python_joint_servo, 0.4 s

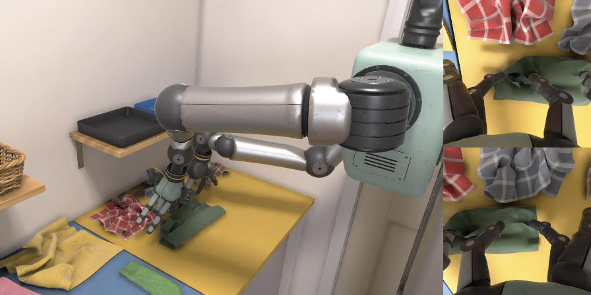R joints 25 -7 -22 72 22 -89 92, 626 -73 863, 17 0 -99, -1 -100 0, 42, tips 0 -31 145, 23 102 129, 0 29 146, -23 102 129. L joints 82 14 -117 73 -54 -10 -120, 615 86 866, 21 0 -98, 0 -100 0, 42, tips 0 30 145, 23 -101 131, 0 -29 147, -23 -101 131. Torso joints 857. Base. Camera -24 854 1549, 47 -79 -41, -84 -54 8
right.servo_j([0.445, -0.117, -0.384, 1.255, 0.377, -1.548, 1.606])
right.gripper.move(0.042)
right.move_thumb(0.000, -0.031, 0.145)
right.move_index(0.023, 0.102, 0.129)
right.move_middle(0.000, 0.029, 0.146)
right.move_ring(-0.023, 0.102, 0.129)
left.servo_j([1.433, 0.244, -2.034, 1.273, -0.947, -0.178, -2.087])
left.gripper.move(0.042)
left.move_thumb(0.000, 0.030, 0.145)
left.move_index(0.023, -0.101, 0.131)
left.move_middle(0.000, -0.029, 0.147)
left.move_ring(-0.023, -0.101, 0.131)
torso.move(0.857)
base.move(0.000, 0.000, 0.000)

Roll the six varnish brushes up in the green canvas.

right.servo_j([0.473, -0.127, -0.331, 1.184, 0.201, -1.538, 1.736])
right.gripper.move(0.043)
right.move_index(0.023, 0.103, 0.129)
left.servo_j([1.400, 0.167, -2.031, 1.121, -0.966, -0.094, -2.112])
left.gripper.move(0.037)
left.move_thumb(0.000, 0.028, 0.145)
left.move_index(0.023, -0.103, 0.129)
left.move_middle(0.000, -0.027, 0.147)
left.move_ring(-0.023, -0.103, 0.129)
